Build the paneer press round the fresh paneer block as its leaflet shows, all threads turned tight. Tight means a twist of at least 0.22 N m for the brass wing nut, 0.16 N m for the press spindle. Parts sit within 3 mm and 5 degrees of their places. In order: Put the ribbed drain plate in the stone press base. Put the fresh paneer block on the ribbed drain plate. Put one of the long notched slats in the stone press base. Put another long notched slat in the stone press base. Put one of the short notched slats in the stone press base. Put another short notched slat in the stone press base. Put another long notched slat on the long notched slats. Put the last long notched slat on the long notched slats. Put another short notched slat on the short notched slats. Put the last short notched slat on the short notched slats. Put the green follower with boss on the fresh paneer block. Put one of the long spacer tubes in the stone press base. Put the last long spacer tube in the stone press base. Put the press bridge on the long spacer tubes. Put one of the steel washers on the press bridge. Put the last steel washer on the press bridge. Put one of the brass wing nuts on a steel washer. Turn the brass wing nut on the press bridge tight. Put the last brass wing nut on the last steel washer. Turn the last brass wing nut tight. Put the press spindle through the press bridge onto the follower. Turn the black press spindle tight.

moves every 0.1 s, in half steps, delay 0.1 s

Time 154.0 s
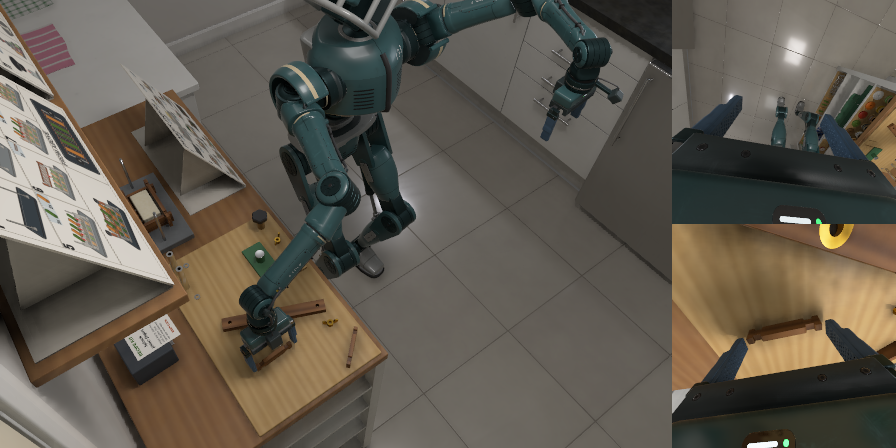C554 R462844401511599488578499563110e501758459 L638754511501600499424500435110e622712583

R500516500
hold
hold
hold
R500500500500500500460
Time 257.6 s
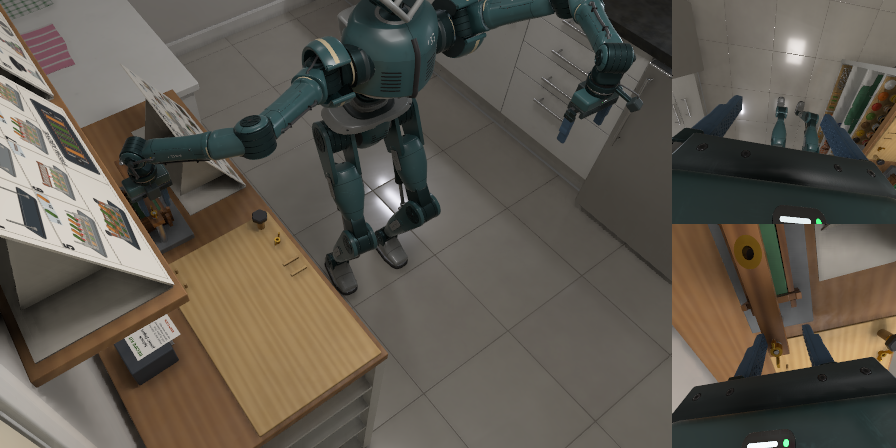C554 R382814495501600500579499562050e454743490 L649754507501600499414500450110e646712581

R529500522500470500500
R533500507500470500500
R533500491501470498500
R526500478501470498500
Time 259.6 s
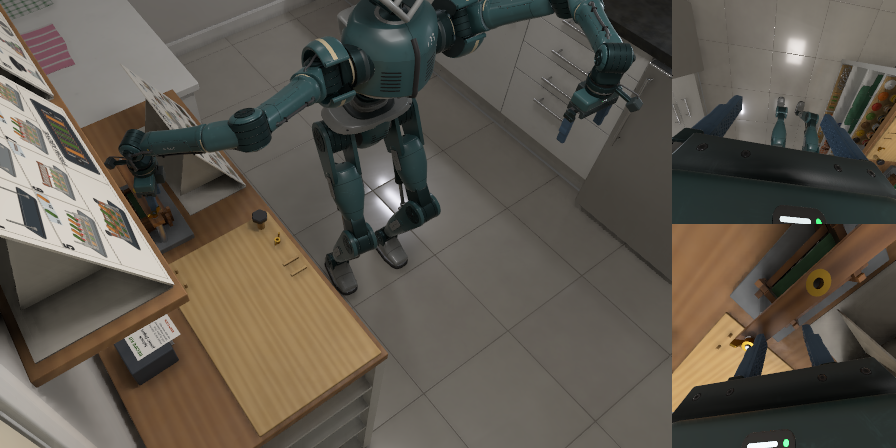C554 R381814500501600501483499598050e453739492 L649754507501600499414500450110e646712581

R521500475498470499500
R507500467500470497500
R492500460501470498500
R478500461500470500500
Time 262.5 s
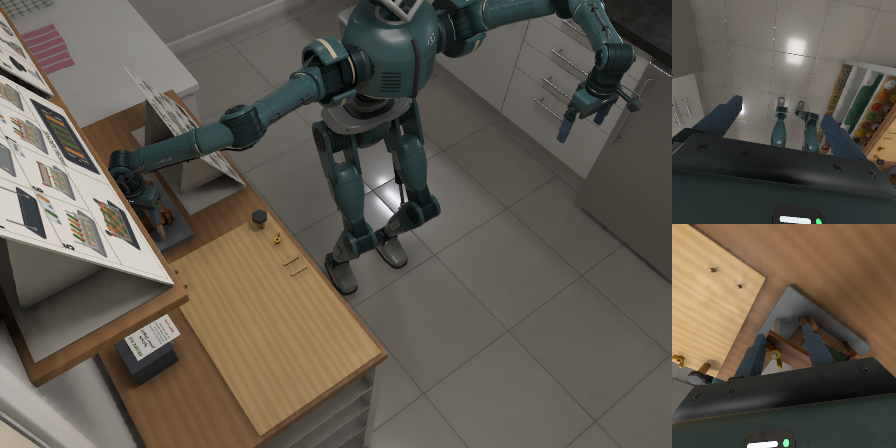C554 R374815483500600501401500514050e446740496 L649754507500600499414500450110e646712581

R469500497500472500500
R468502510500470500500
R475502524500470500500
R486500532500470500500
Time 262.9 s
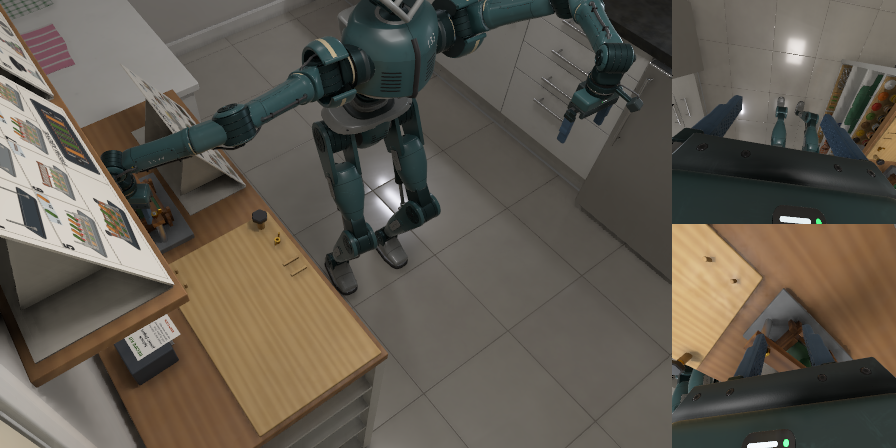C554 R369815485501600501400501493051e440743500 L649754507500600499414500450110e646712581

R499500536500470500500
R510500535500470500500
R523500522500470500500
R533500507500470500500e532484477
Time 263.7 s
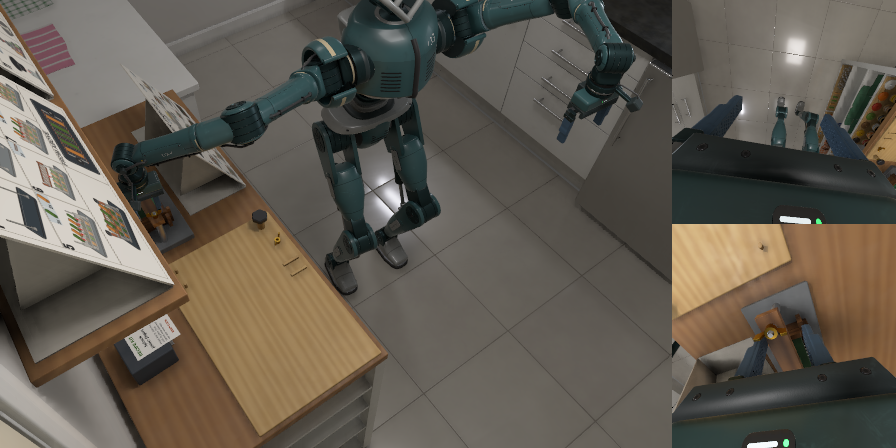C554 R377815487500600501412501452050e448737495 L649754507501600499414500450110e646712581

R520498464500476500500
R511498493
R506500521
R502500528
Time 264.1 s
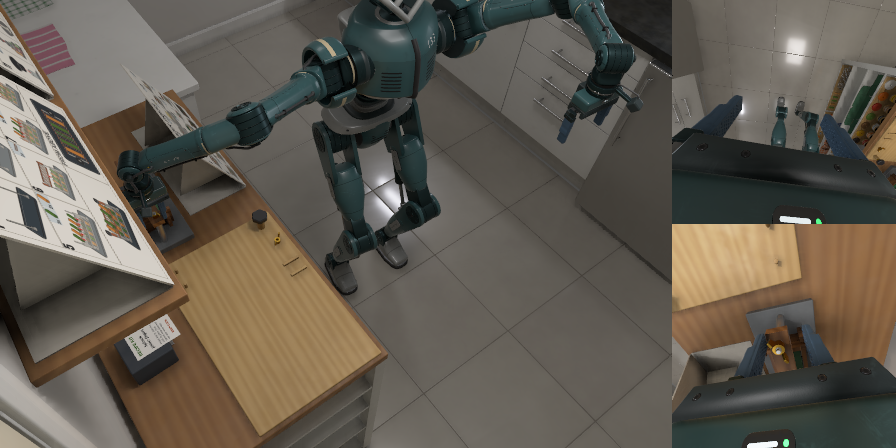C554 R380815485500600501418501443050e451736494 L649754507501600499414500450110e646712581

R502500523
hold
R500500503
hold
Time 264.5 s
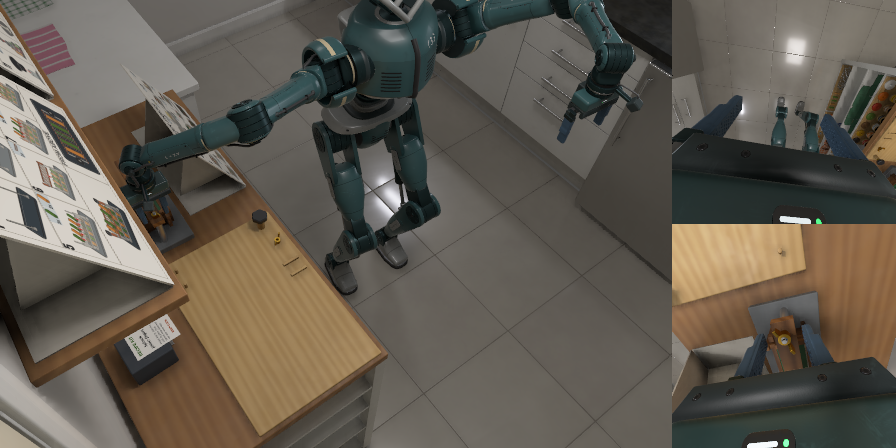C554 R380815488500600501418501443050e451735494 L649754507500600499414500450110e646712581

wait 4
R497500500
hold
hold
hold
R500500500500500500461
hold
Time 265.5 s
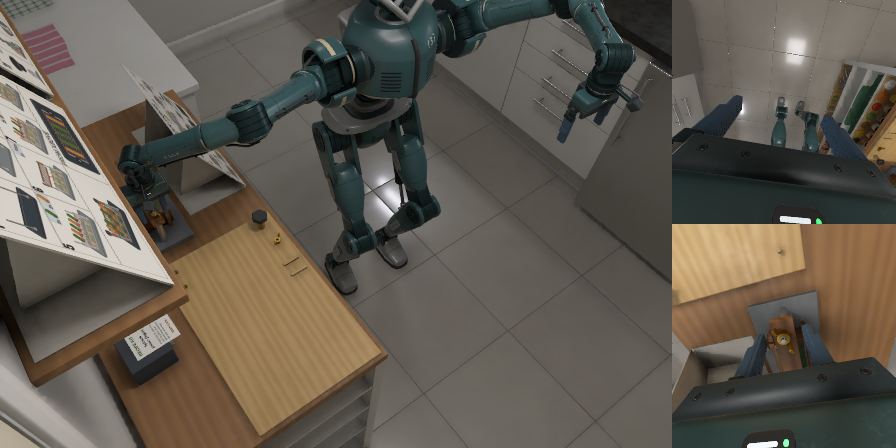C554 R380815488500600501418501443045e451735494 L649754507500600499414500450110e646712581

hold
hold
hold
hold
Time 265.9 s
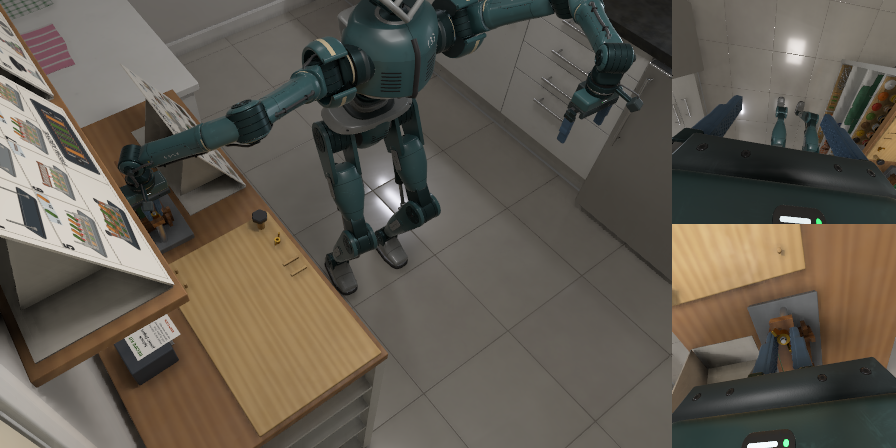C554 R380815488500600501418501443016e451735494 L649754507500600499414500450110e646712581

hold
hold
R500500500500520500494
R500500500500558500500
R500500500500588500500
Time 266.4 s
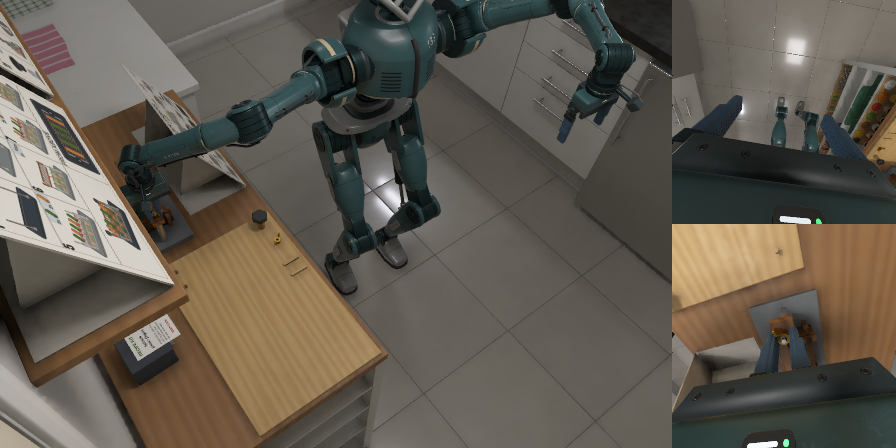C554 R380815488500600501409501459015e451736494 L649754507500600499414500450110e646712581

R500500500500598500500
R500500500500600500500
R500500500500600500500
R500500500500598500500
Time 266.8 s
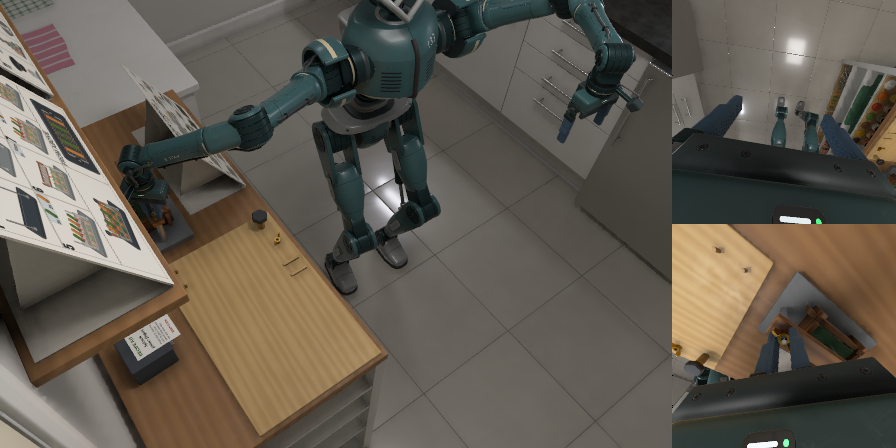C554 R380815488501600501404501528015e452738492 L649754507500600499414500450110e646712581

R500500500500598500500
R500500500500600500500
R500500500500600500500
R500500500500578500500
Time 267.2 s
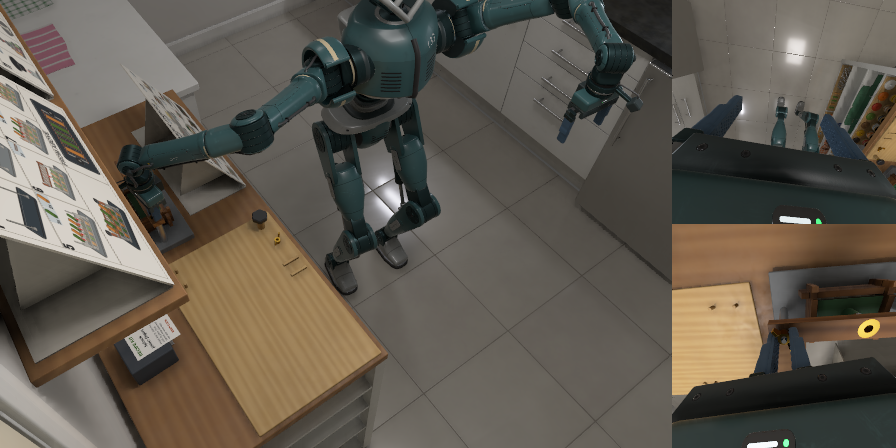C554 R380815488501600501445500584016e452741492 L649754507501600499414500450110e646712581

R500500500500542500504
hold
hold
hold
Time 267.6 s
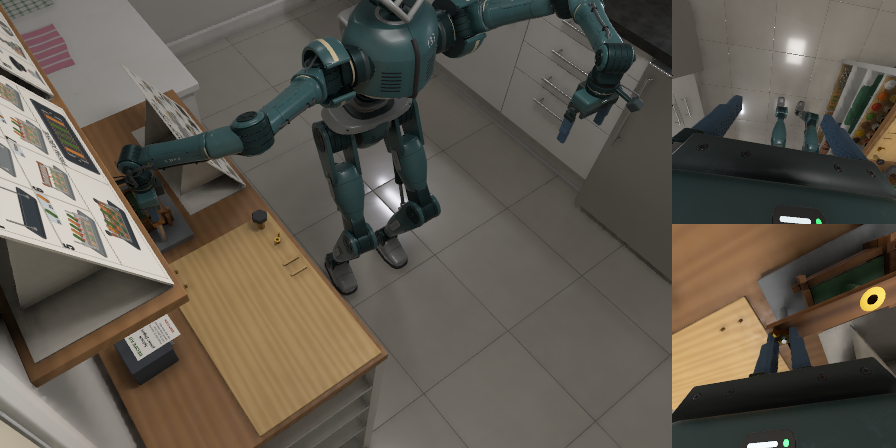C554 R380815488501600501460500592016e452741491 L649754507500600499414500450110e646712581

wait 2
R500500500500520500500
R500500500500534500500
R500500500500528500500
hold
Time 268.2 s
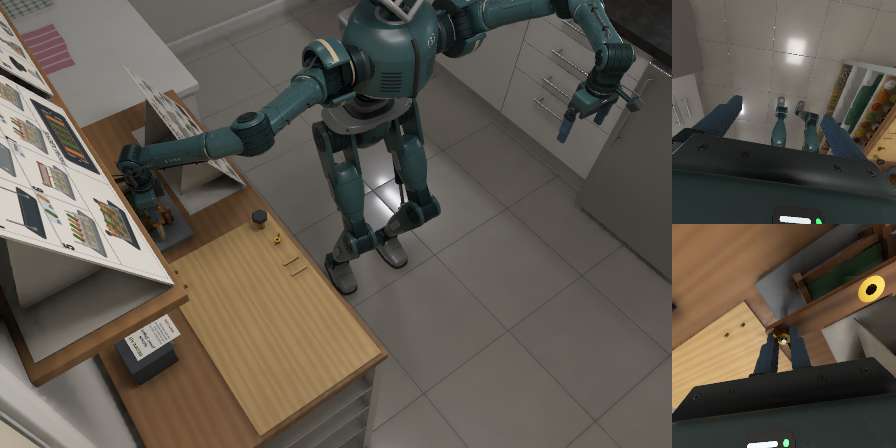C554 R380815488501600501474500596017e453742491 L649754507500600499414500450110e646712581

hold
R500500500500504500510
R500500500500504500506
hold
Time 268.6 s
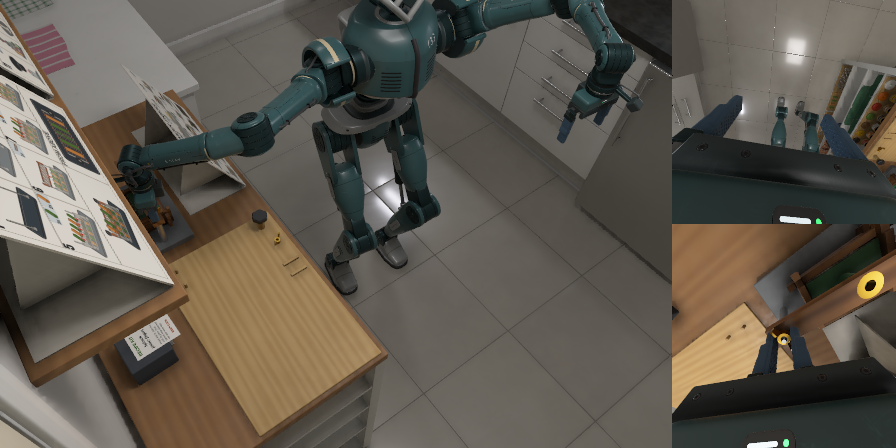C554 R380815488501600501475500597023e453742491 L649754507500600499414500450110e646712581

hold
hold
hold
R500492500
R500480500
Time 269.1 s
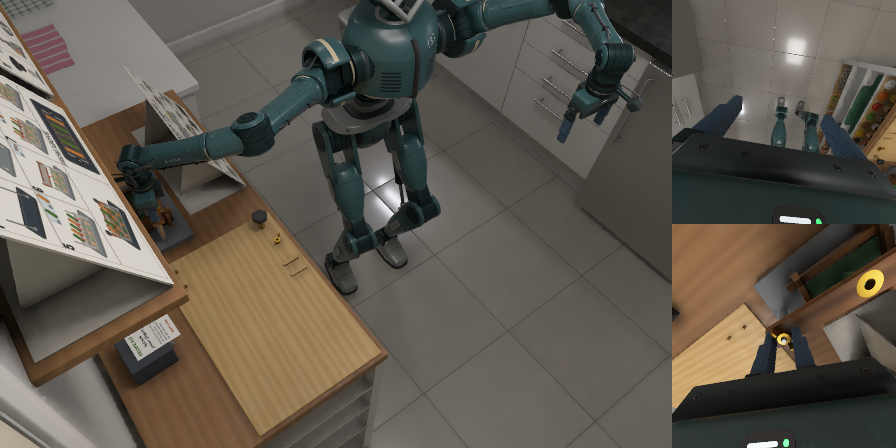C554 R380814488501600501476500597023e453742491 L649754507500600499414500450110e646712581

R501462498
R503448500
R511444499500496500500
R524452502500490500508
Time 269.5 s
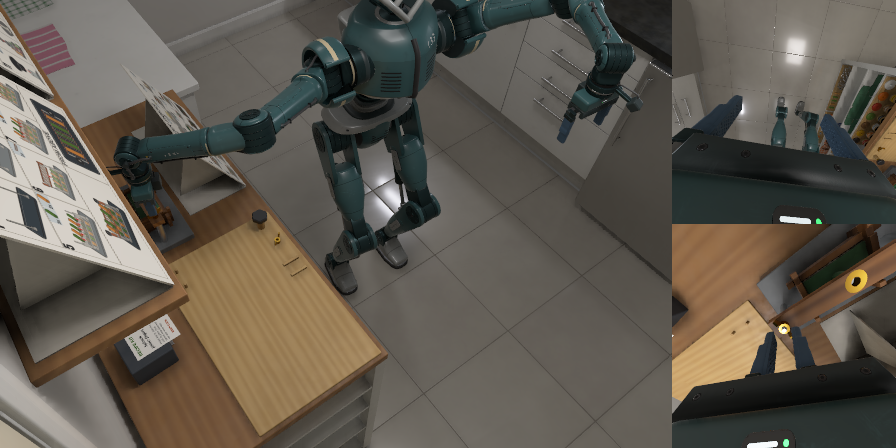C554 R381805488501600501475500597023e455738491 L649754507501600499414500450110e646712581

R548478501500482500500
R570504501500474500500
R589532499500466500500
R604548501501460498500
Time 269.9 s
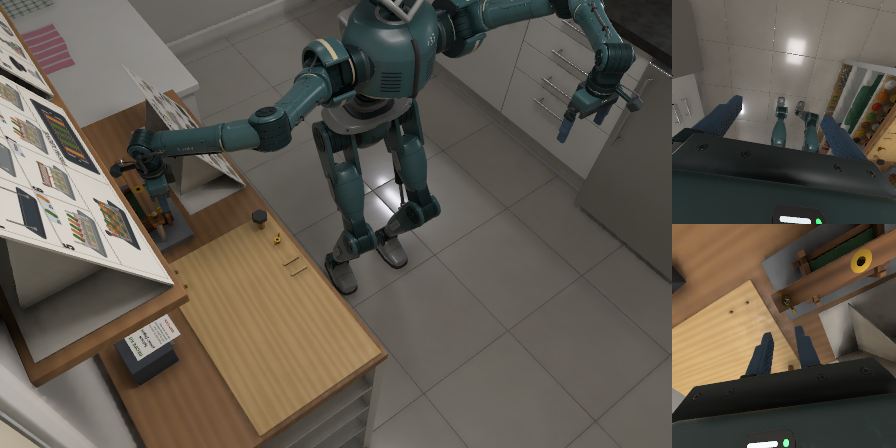C554 R394805488501600500458500591031e468733486 L649754507501600499414500450110e646712581

R611556501501456498500
R609556500500456500500
R609558497500456500500e586500488
R609558495501456498500e582502493
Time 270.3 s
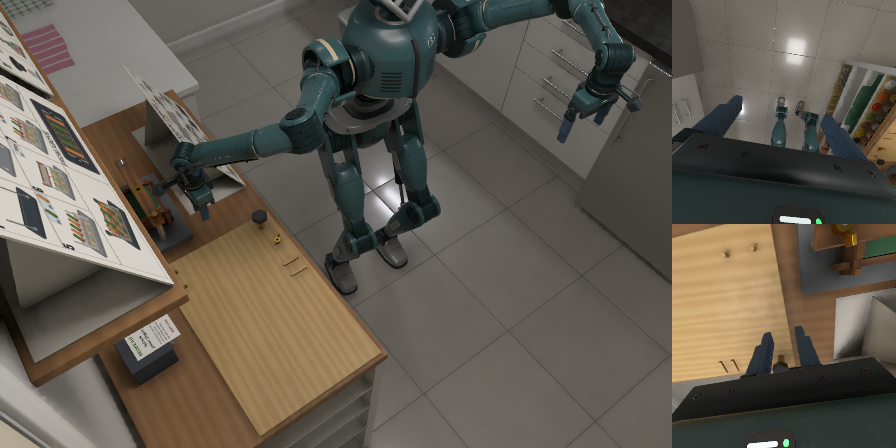C554 R417816488501600500432501573031e486732483 L649754507501600499414500450110e646712581

R607560493501456498500
R607558493500456500500
R606556498500456500500
R608554502500458500500
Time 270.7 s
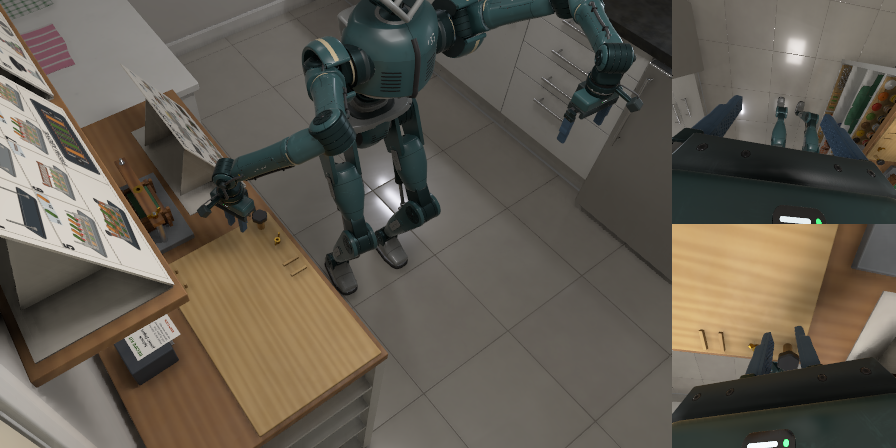C554 R440829487501600500412500548031e502732483 L649754507501600499414500450110e646712581

R599548507501464498500
R583540510501470498500
R560528509500478500500
R539518506500486500500
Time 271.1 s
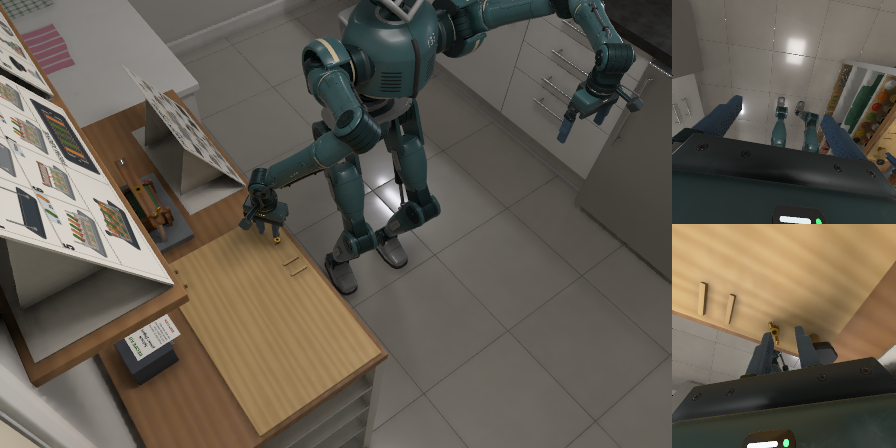C554 R457837488500600501404500527031e514733486 L649754507501600499414500450110e646712581

R519508503
hold
hold
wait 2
R500504500500498500500
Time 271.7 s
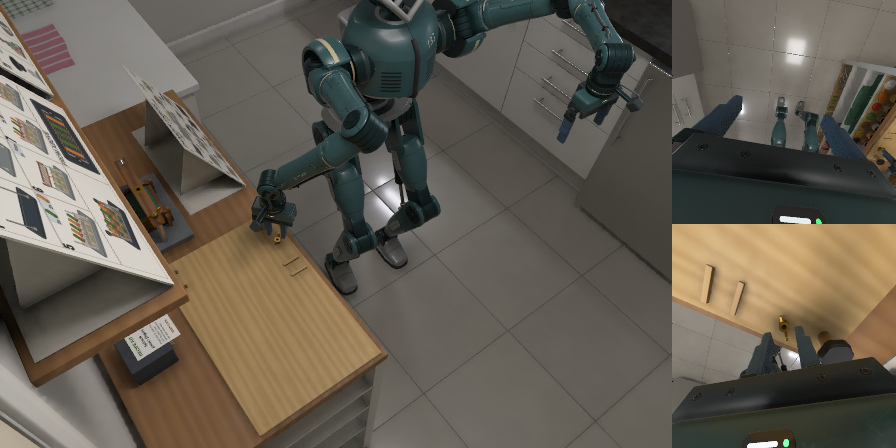C554 R460838489501600501403500525031e516733486 L649754507500600499414500450110e646712581

R500512500500494500500
R500524500
R500532500
R500534500498498499500
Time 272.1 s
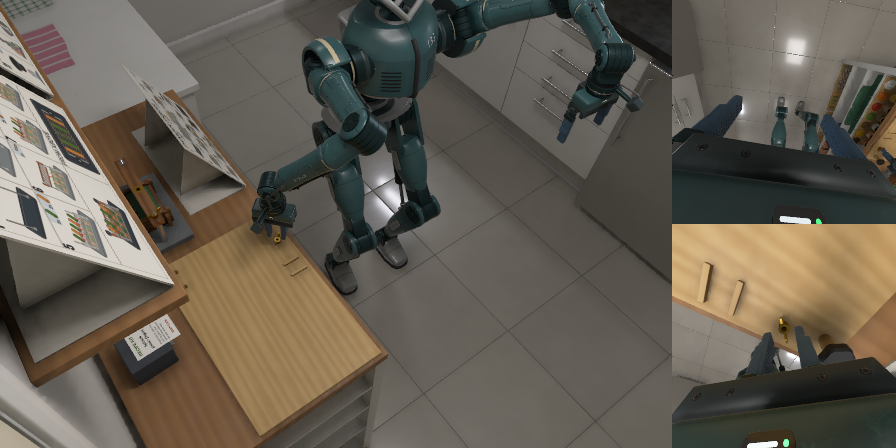C554 R460842489501600501402500522031e515737485 L649754507500600499414500450110e646712581

R500528500
R500518500500500500500
R500510500
hold
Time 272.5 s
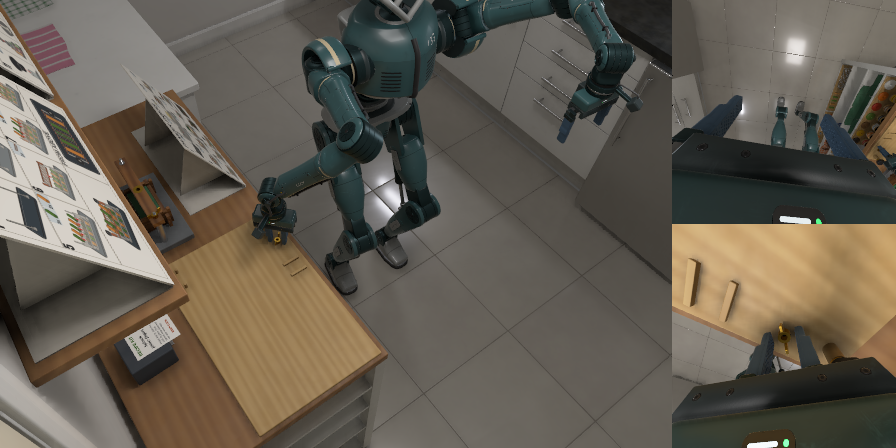C554 R460847489501600500402501521031e514740484 L649754507500600499414500450110e646712581

hold
R500500500500500500469
hold
hold
